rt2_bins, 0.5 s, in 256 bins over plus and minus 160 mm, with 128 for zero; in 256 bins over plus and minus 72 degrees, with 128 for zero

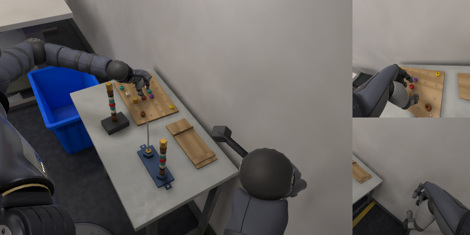R 478 -391 385, 0 0 -100, 100 0 0, 21, tips 16 22 106, 17 73 107, 6 44 74, -10 40 66, -22 39 59. L 597 244 135, 16 -9 -98, -83 -54 -9, 20, tips 15 -22 124, 15 -71 125, 6 -44 75, -10 -40 66, -22 -39 59. Base. Camera 143 -465 895, 45 50 -74, 78 -62 6

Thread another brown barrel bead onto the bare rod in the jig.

0 128 128 128 128 128 128 199 128 128 128 128 128 128 128 128 128 128 128 128 128 128 128 159 206 93 109 123 154 201 128 128 128 128 128 128 128 128 128 128 128 128 128 128 128 128 128 128
